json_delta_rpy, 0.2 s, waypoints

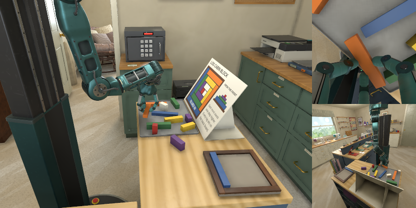R 249 274 68, -8 -1 -100, 55 -84 -4, 28, tips 0 -20 152, 23 13 153, -18 10 152. Base. Camera 476 -660 589, -16 87 -46, 98 18 0

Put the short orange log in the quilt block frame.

{"arm": {"position": {"x": 40.4, "y": -33.5, "z": 29.9}, "rotation": {"roll": -0.4, "pitch": -0.3, "yaw": -7.5}, "grip": 0.09, "thumb": {"thumb_x": 0.0, "thumb_y": 1.8, "thumb_z": -0.6}, "index": {"index_x": -6.0, "index_y": -3.4, "index_z": -2.1}, "middle": {"middle_x": 3.6, "middle_y": -0.8, "middle_z": -0.9}}}
